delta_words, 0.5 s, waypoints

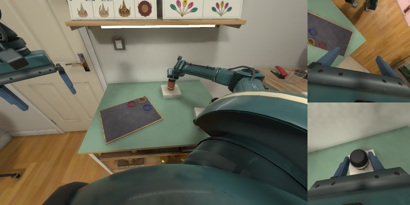R 145 390 717, -3 67 74, 100 0 4, 57. L -317 201 239, 0 100 0, -78 0 -62, 110. Base. Head -38 43. Camera 1352, 0 68 73, 100 0 0

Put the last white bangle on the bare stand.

R down 16 tipaway 0 open 13 L right 0
